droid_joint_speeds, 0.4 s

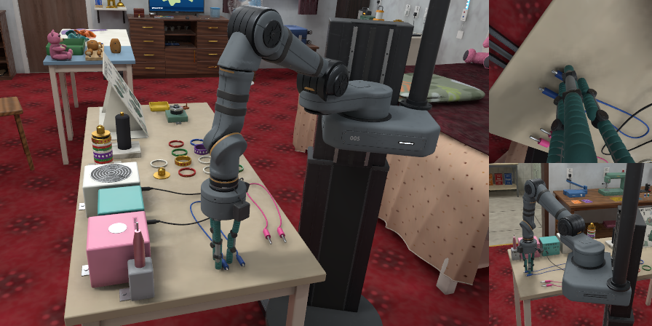R joints 54 -17 55 115 -1 11 -62, 417 -325 13, 1 0 -100, 36 -93 0, 24. Torso joints 801. Base. Camera 1216 -187 652, -90 -11 -43, -14 99 5

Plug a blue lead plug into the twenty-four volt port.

[0.00, 0.00, 0.00, 0.00, 0.00, 0.00, 0.00, 1.00, 0.000, 0.000, 0.000, 0.000]
